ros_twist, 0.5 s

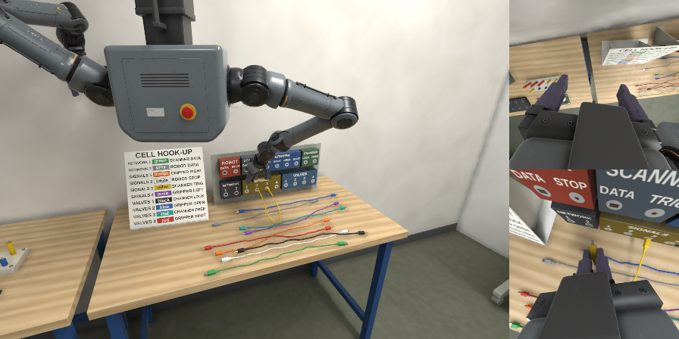R 327 -216 181, 39 37 -85, 69 -73 0, 13. L 243 438 607, 10 -2 -99, 2 -100 2, 94. Base. Camera -850 -263 714, 93 2 -38, 2 -100 0

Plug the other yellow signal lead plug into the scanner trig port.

right_twist: {linear: {x: 0.091, y: -0.094, z: 0.058}, angular: {x: 0.00, y: 0.00, z: -0.66}}
right_gripper: {position: 0.000}
left_twist: {linear: {x: 0.000, y: 0.000, z: 0.000}, angular: {x: 0.00, y: 0.00, z: 0.00}}
left_gripper: {position: 0.094}
cmd_vel: {linear: {x: 0.000, y: 0.000}, angular: {z: 0.000}}
